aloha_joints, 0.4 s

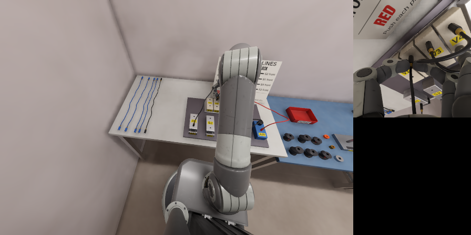R joints -16 43 -29 82 2 82 89, 653 2 901, -13 10 -99, -65 -76 1, 4, tips 0 -17 159, 30 94 176, 0 11 161, -30 94 177. Torso joints 691. Base. Head 13 57. Camera 7 172 1547, 53 12 -84, 22 -98 0
[-0.284, 0.750, -0.497, 1.438, 0.037, 1.434, 1.550, 0.03, 0.000, -0.017, 0.159, 0.030, 0.094, 0.176, 0.000, 0.011, 0.161, -0.030, 0.094, 0.177, 0.691, 0.000, 0.000, 0.000, 0.220, 0.997]

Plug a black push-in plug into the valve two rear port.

[-0.283, 0.764, -0.495, 1.440, 0.045, 1.421, 1.552, 0.00, 0.000, 0.004, 0.145, 0.030, 0.094, 0.176, 0.000, -0.019, 0.139, -0.030, 0.094, 0.176, 0.690, 0.000, 0.000, 0.000, 0.219, 0.997]
